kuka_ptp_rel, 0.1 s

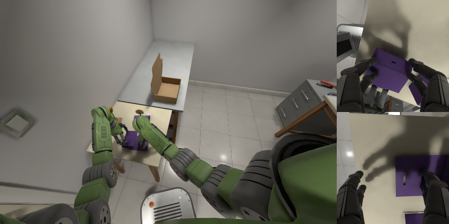R joints -33 12 28 48 143 109 106, 475 47 25, -2 -5 -100, 31 95 -5, 126, tips 18 -74 147, 18 72 147, -18 73 147, -18 -74 147. L joints 7 7 33 56 146 128 -45, 527 201 79, -7 -21 -98, 99 8 -9, 68, tips 18 42 147, 18 -42 147, -18 -42 147, -18 41 147. Torso joints 771. Base. Camera 107 -13 849, 59 -12 -80, -20 -98 0

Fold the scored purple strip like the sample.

R: PTP_REL {A1 -0.01, A2 0.32, A3 -0.55, A4 -0.29, A5 0.34, A6 -0.71, A7 0.37}
R: GRIP(125.8)
L: PTP_REL {A1 0.01, A2 -0.20, A3 -0.03, A4 0.21, A5 0.41, A6 -0.07, A7 0.04}
L: GRIP(67.8)
L: SET_ring({ring_x 0.0, ring_y 1.0, ring_z -0.1})
